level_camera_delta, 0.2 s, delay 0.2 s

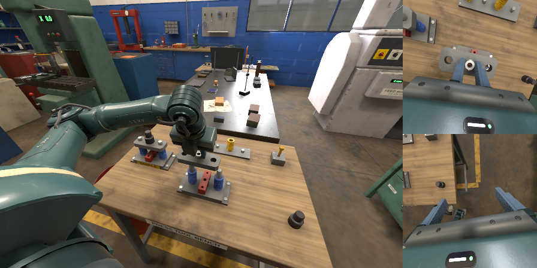R 437 247 106, 6 90 43, 99 0 -14, 110. L -9 318 350, 11 93 36, 96 0 -29, 23. Base. Camera 490, 0 58 82, 100 0 0

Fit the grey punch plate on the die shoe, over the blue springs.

R500500499 L521513498500499499490 B500500500
